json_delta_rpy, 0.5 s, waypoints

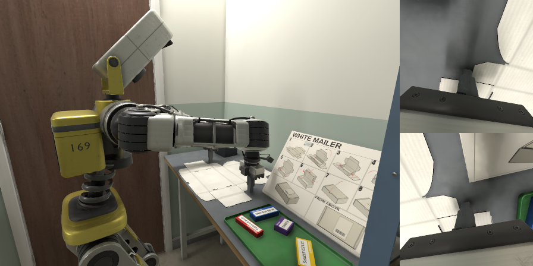R 534 -151 17, 0 0 -100, -17 -98 0, 0. L 602 229 18, 0 0 -100, -17 -99 0, 0. Base. Camera -81 -677 455, 54 81 -23, 83 -56 -1

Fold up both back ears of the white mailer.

{"right": {"position": {"x": 0.0, "y": 0.6, "z": -10.3}, "rotation": {"roll": 0.0, "pitch": -0.1, "yaw": 0.0}}, "left": {"position": {"x": -0.4, "y": -0.4, "z": -9.8}, "rotation": {"roll": -0.1, "pitch": -0.3, "yaw": 0.0}}}
